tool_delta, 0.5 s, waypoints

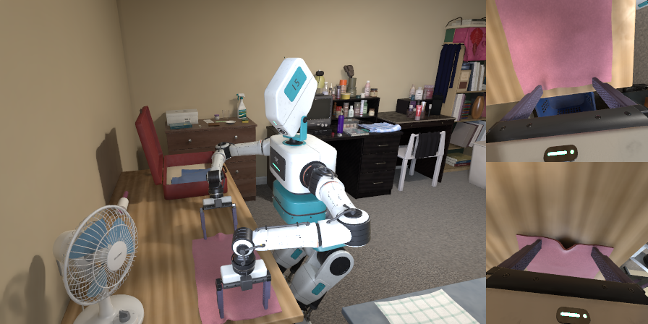R -116 764 1180, 10 91 -40, 97 0 23, 128. L -13 746 739, -2 100 8, 97 0 23, 128. Base. Camera 783, -1 34 94, 100 2 0

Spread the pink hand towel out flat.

R533500486500500500500 L533484480501500479460 B500500500
